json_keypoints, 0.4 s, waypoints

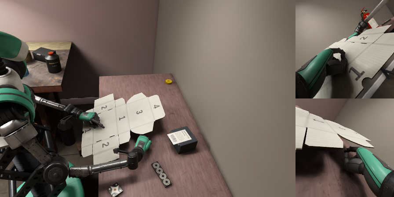R 592 -315 855, 40 38 -84, 63 55 55, 0, tips 32 78 94, 29 110 121, 5 40 64, -10 38 58, -22 37 55. L 403 -77 838, 46 -52 -72, -50 52 -69, 0, tips 32 -79 94, 29 -110 121, 5 -40 64, -10 -38 59, -22 -37 55. Base. Camera 202 -972 1805, 40 67 -63, 88 -48 6
{"right": {"points": [544.4, -359.7, 955.5, 585.9, -320.2, 849.6, 598.5, -309.2, 860.6], "thumb": [32.4, 77.9, 94.4], "index": [29.0, 109.8, 121.4], "middle": [5.2, 40.1, 64.1], "ring": [-9.7, 37.5, 58.4], "little": [-22.0, 37.1, 54.6]}, "left": {"points": [348.3, -15.1, 924.8, 398.5, -72.2, 831.5, 408.4, -82.6, 845.3], "thumb": [32.4, -78.8, 93.5], "index": [28.7, -109.7, 121.1], "middle": [5.4, -40.2, 63.8], "ring": [-9.9, -37.6, 58.6], "little": [-22.2, -37.4, 54.9]}, "base": [0.0, 0.0, 0.000]}

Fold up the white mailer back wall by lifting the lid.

{"right": {"points": [557.0, -348.9, 947.7, 607.1, -290.5, 855.1, 616.7, -280.0, 869.1], "thumb": [32.4, 77.6, 94.6], "index": [29.4, 109.3, 121.8], "middle": [5.1, 40.3, 64.9], "ring": [-9.6, 37.7, 59.3], "little": [-21.5, 37.0, 55.3]}, "left": {"points": [350.3, -17.6, 919.9, 400.2, -72.9, 825.3, 410.2, -83.5, 838.9], "thumb": [33.4, -72.8, 99.7], "index": [28.3, -108.6, 121.4], "middle": [5.5, -40.1, 65.4], "ring": [-10.0, -37.7, 58.5], "little": [-22.0, -37.4, 54.8]}, "base": [-0.5, 0.1, 0.000]}
